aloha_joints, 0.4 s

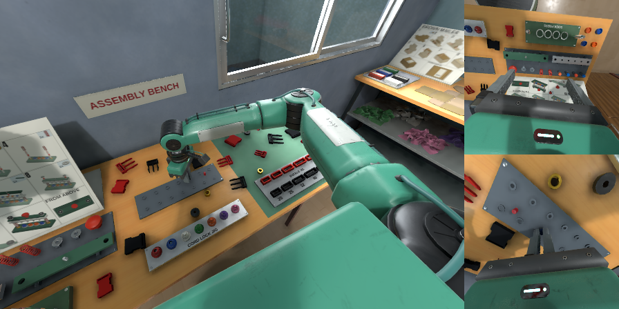R joints 82 24 -95 101 81 -83 23, 540 -40 28, 0 0 -100, -81 58 0, 7. L joints 101 82 -73 127 -71 111 -132, 386 401 286, -1 0 -100, 0 100 0, 110. Torso joints 559. Base. Camera 127 -32 570, 61 -29 -74, -42 -91 0
[1.765, 1.437, -1.283, 2.214, -1.242, 1.935, -2.300, 1.00, 1.427, 0.422, -1.659, 1.762, 1.413, -1.453, 0.408, 0.06, 0.559, 0.000, 0.000, 0.000]

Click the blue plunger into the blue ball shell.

[1.765, 1.437, -1.283, 2.214, -1.242, 1.935, -2.300, 1.00, 1.460, 0.423, -1.630, 1.796, 1.449, -1.492, 0.408, 0.00, 0.559, 0.000, 0.000, 0.000]
